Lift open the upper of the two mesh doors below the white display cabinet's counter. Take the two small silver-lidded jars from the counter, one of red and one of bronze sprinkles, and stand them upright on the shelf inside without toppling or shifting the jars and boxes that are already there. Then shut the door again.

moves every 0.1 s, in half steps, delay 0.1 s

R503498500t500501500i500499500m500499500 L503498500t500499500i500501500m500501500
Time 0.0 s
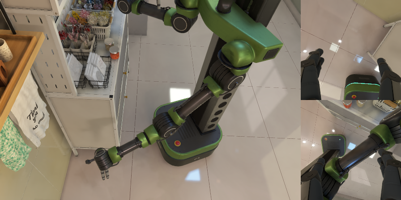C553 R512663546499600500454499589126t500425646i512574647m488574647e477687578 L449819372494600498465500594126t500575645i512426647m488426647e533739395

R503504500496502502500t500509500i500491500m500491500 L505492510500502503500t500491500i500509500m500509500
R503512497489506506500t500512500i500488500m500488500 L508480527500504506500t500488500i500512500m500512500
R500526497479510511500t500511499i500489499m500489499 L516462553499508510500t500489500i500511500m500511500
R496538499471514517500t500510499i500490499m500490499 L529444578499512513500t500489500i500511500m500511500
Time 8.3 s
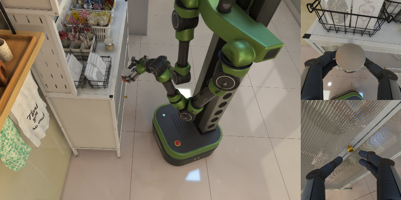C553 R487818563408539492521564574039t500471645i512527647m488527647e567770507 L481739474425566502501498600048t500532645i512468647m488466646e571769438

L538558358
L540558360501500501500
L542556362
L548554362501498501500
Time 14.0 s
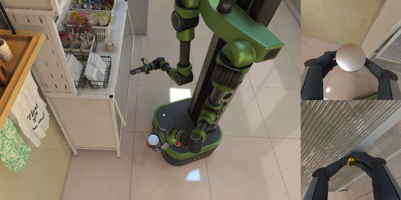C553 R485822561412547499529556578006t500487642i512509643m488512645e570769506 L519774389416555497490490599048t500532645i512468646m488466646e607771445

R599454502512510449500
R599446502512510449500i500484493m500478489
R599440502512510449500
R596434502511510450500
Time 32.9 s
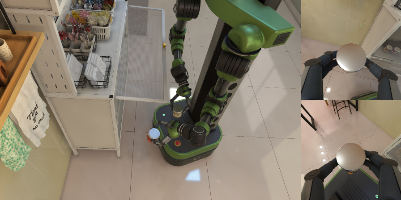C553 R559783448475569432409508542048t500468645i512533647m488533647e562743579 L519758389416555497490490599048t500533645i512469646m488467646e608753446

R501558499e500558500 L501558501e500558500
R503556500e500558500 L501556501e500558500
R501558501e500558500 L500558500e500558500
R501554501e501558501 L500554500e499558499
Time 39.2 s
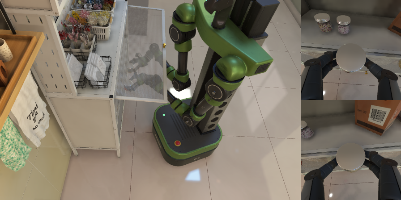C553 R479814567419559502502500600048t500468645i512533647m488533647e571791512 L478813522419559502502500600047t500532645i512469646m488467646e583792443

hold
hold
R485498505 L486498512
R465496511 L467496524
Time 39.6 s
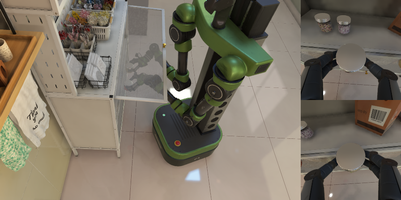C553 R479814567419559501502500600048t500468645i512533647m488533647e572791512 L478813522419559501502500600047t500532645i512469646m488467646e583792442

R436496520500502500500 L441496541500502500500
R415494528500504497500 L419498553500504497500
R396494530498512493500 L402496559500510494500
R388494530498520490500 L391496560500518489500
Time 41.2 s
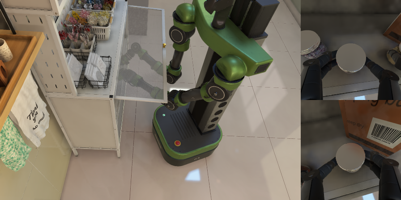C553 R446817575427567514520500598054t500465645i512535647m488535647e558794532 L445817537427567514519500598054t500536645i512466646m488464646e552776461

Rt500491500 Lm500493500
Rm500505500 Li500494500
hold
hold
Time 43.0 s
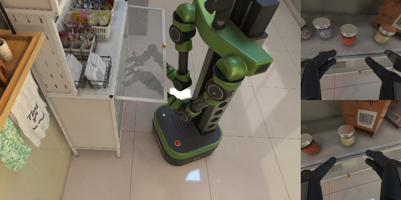C553 R474813572421559516519500598071t500456645i512543647m488543647e573791512 L474814535421559516519500598070t500544645i512457646m488457646e576789449

hold
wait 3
R501498501
hold
hold
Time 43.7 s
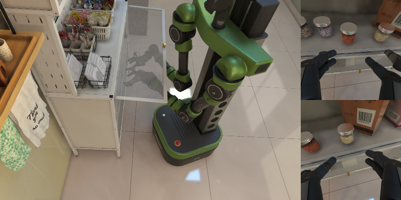C553 R476813572421559516519500598071t500456645i512543647m488543647e573791511 L475814535421559516519500598070t500544645i512457646m488457646e577790448

R503498500
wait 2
R503502500 L502496477504502498500t500494500i500505500m500505500
R504506498 L504494452510504495500
R507512498 L506494416514506491500i500505500m500505500
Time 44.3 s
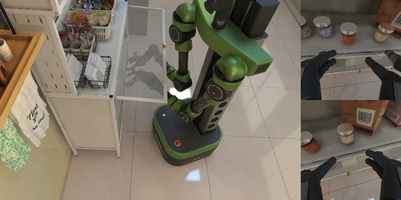C553 R476814572421559516519500598071t500456645i512543647m488543647e573791511 L475814535421559516519500598068t500543645i512458646m488457646e577790448

R507516498 L510492389518508489500t500495500i500505500m500505500
R510520498499502499500 L513490368522508488500t500495500i500505500m500505500
R510522498 L515488356525510488500t500495500i500505500m500505500
R511526497 L518484351525510488500t500495500i500505500m500505500
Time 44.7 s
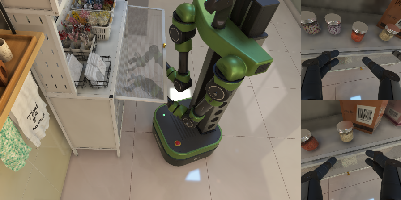C553 R477816572421559516520500598071t500456645i512543647m488543647e573791510 L476813520425561524523491597055t500536645i512464646m488464646e583792439

R513528498497502500500 L521482351525508488500t500496500i500505500m500505500
R514532497496502499500 L524478350525508488500t500496500i500505500m500504500
R515534498 L525476352526508486500t500496500i500505500m500504500
R515538498497502497500 L527470353523508486500t500496500i500505500m500504500
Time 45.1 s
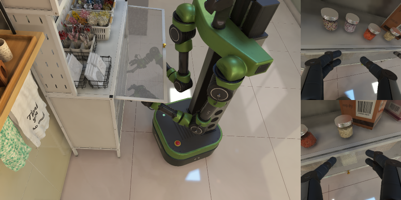C553 R478820572421560516521502598071t500456645i512543647m488543647e574790509 L479811498431563536526476593044t500531645i512470646m488469646e592794430

R515540498497504497500 L528462354522506485500t500496500i500505500m500504500
R517542496 L531454357521506484500t500496500i500504500m500504500
R517542496497504497500 L534448360519504482500t500496500i500504500m500504500
R517542496 L534442363519504482500t500496500i500504500m500504500
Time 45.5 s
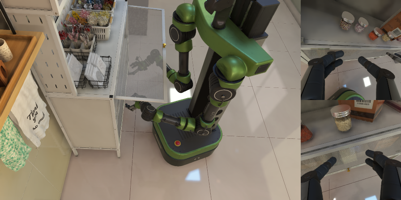C553 R481826572422561516522503597071t500456645i512543647m488543647e574790507 L483806476437562546528462588034t500526645i512476646m488474646e598794428

R517542496497504497500 L536436367518504481500t500496500i500504500m500504500
R517542496 L536430370516504480500t500496500i500504500m500504500
R517542496497504497500 L539424375516504480500t500496500i500504500m500504500
R517542496 L540418379515504478500t500496500i500504500m500504500
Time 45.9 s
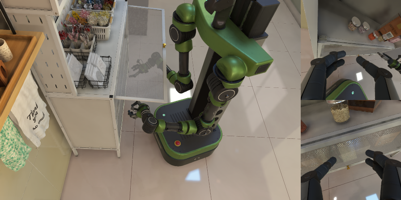C553 R483833571423562516524504597071t500456645i512543647m488543647e574789506 L489796455444563554526451583025t500521645i512480646m488478646e596794427

R518542498496504499500 L543412385515504478500t500496500i500504500m500504500
R518542498 L547402396513504477500t500496500i500504500m500504500
R517542496496504499500 L550394407512506475500t500496500i500504500m500504500
R517542496 L555382428512506473500t500496500i500504500m500504500
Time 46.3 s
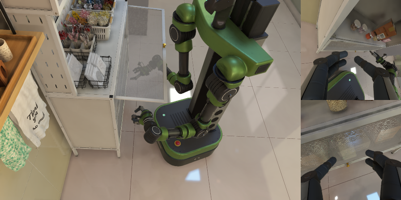C553 R486840571424563516526506597071t500456645i512543647m488543647e574789505 L495783438452563561522441578015t500516645i512485646m488483646e589794424

R517542496497504497500 L560376449510508471500t500496500i500504500m500504500
R517542496497504497500 L566372476507510469500t500496500i500504500m500504500
R518542495 L571374503504514469500t500496500i500505500m500504500
R517542496497502497500 L578382531500518467500t500496500i500505500m500504500
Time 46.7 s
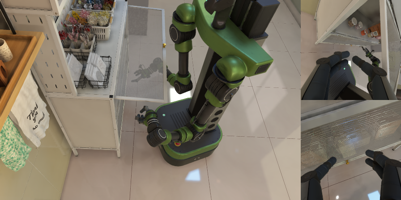C553 R488846570425564517527507596071t500456645i512543647m488543647e573789504 L504765428463565566516434574006t500511645i512489646m488488646e580792416

R517540496497502497500 L583392552499522466500t500496500i500505500m500504500
R514538497497504497500 L588408573494526465500t500496500i500504500m500504500
R514534497 L591424587493530463500m500504500
R513532495 L593444599493532463500t500499500m500501500
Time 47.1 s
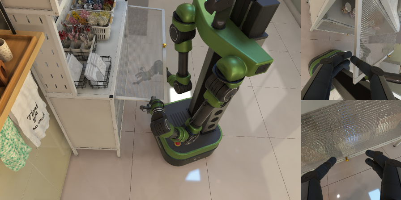C553 R490852569426565517529508596071t500456645i512543647m488543647e572789504 L516748434482571568512432573000t500507645i512495647m488492646e570788411

R511528497497502500500 L592464607494532462500t500494497i500506497m500504498
R510526498 L589484610493528463500t500488494i500511495m500509496
R508522500496502499500 L581502607493524466500t500484492i500513494m500512495
R507518498499502499500 L552520583495516476500t500492496i500508497m500506498
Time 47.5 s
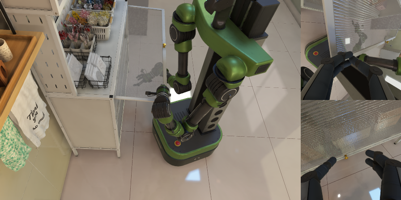C553 R492857569426565517530509595071t500456645i512543647m488543647e571789504 L530741450507575566510434574000t500504644i512497646m488495645e564787415

R507514498499502499500 L519530553498510485500t500499500i500502499m500501500
R504510498 L498528526t500501500i500501499m500499500
R504506498 L493518510500502497500i500501500
hold
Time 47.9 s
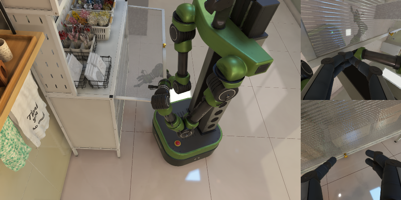C553 R493860569427566517531510595071t500456645i512543647m488543647e571789504 L536745460520575563509434575000t500504644i512496646m488495646e567789421

hold
Li500502499
Lm500501500
hold
L503510500500498503500
L503522500
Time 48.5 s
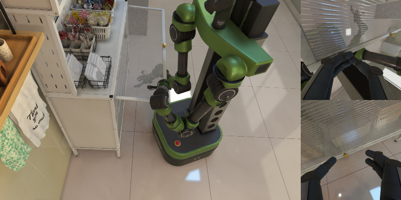C553 R493860568427566517531510595071t500456645i512543647m488543647e571789504 L536746461520575563509434575000t500505644i512497646m488495646e567789421

L503538500500496506500
L503550500500494508500
L501570501499490513500
L500588500496488516500
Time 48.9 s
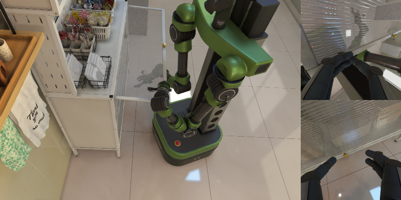C553 R493860568427566517531510595071t500456645i512543647m488543647e571789504 L536750461517575564509434575000t500505644i512497646m488495646e573791422

L493606502495484520500
L485618502492482523500
L476624502491482527500
L468626503489484530500
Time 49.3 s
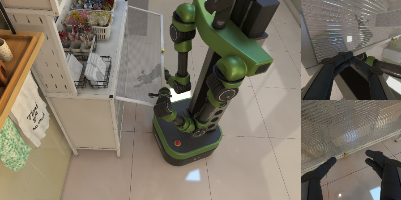C553 R493860568427566517531510595071t500456645i512543647m488543647e571789504 L534765461506577563509436577000t500505644i512497646m488495646e589794426

L459622503486486530500
L449620505486486530500
L441616505486486530500
L432612506487488532500
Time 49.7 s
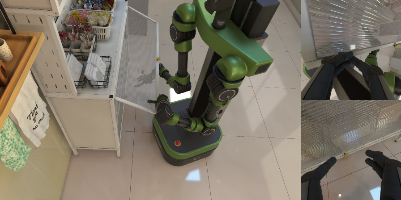C553 R493860569427566517531510595071t500456645i512543647m488543647e571789504 L528784461489580558512443581000t500505644i512497646m488495646e604794429

L424606503487488532500
L415600503487488532500
L410594504489488530500
L404586504489490530500
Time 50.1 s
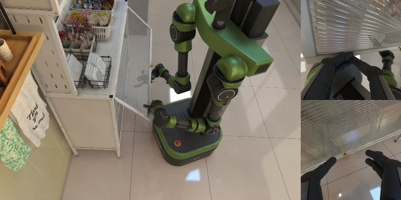C553 R493860569427566517531510595071t500456645i512543647m488543647e571789504 L516801462472581552515450585000t500505644i512498646m488495646e609793430

L397580503491490530500i500499500
L391572503491490530500i500499500
L385564503491488530500
L381556505493488529500t500499500
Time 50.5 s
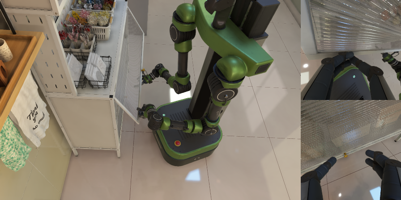C553 R493860569427566517531510595071t500456645i512543647m488543647e571789504 L501813463457578546518457589000t500505644i512498645m488495646e606794429

L383546506491490527500
L387538505494490524500t500499499
L401528504494492521500t500499499i500498501
L415520503497492519500
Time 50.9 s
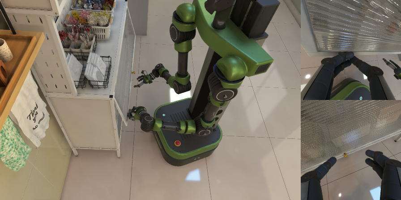C553 R493860568427566517531510595071t500456645i512543647m488543647e571789504 L483821463444572540519464591000t500505645i512499644m488495646e596794428

L435512503498494514500
L449508502498494511500i500497502
L468506503
Lt500499500i500496502
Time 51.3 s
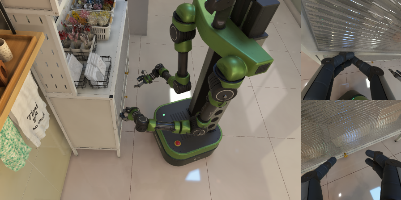C553 R493860568427566517531510595071t500456645i512543647m488543647e571789504 L471823463436567537519467592000t500506644i512500644m488496646e589794428

hold
L497498500500500500500
L497496500t500500499
hold
L500496500
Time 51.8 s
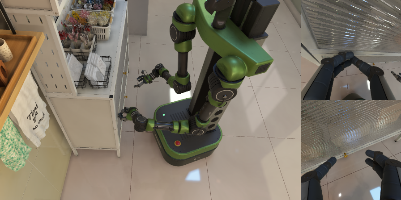C553 R493860569427566517531510595071t500456645i512543647m488543647e571789504 L469824463435567536519468593000t500506644i512498644m488496646e588794428

L517490499
L538482500
L569474499
L591468499i500498501
L595468498t500511503i500488503m500489502
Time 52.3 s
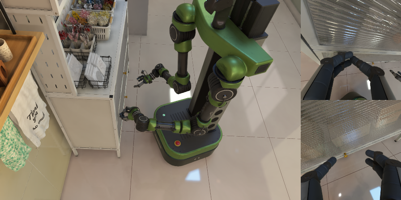C553 R493860569427566517531510595071t500456645i512543647m488543647e571789504 L473822463435567536519468593000t500506644i512496645m488496646e592794428

L582472499t500530504i500474504m500477503
L555480499t500540501i500463501m500465501
Lt500533499i500470499m500470500
Li500477497m500477498
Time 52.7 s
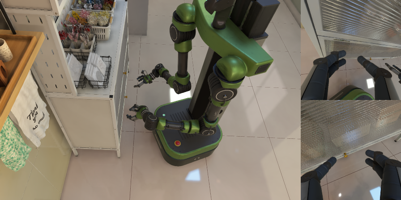C553 R493860568427566517531510595071t500456645i512543647m488543647e571789504 L486818463435567536518468593041t500532647i512473649m488475649e605794428

Lt500507499i500488498
hold
hold
hold
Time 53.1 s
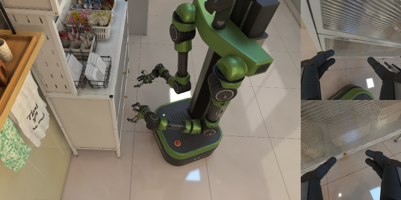C553 R493860569427566517531510595071t500456645i512543647m488543647e571789504 L487817463435567536519468593081t500550646i512452647m488453647e606794428

Lt500499500i500501500
L501500501
hold
hold
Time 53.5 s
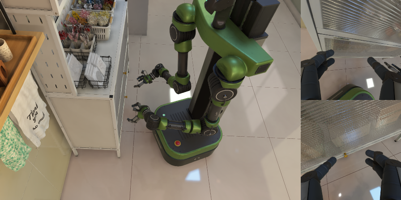C553 R493860568427566517531510595071t500456645i512543647m488543647e571789504 L487817463435567536519468593081t500550646i512452647m488452647e606794428

hold
hold
hold
hold
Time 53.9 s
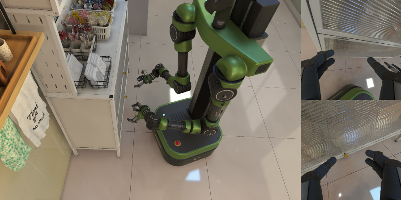C553 R493860568427566517531510595071t500456645i512543647m488543647e571789504 L487817463435567536519468593080t500549646i512452647m488452647e606794428

done
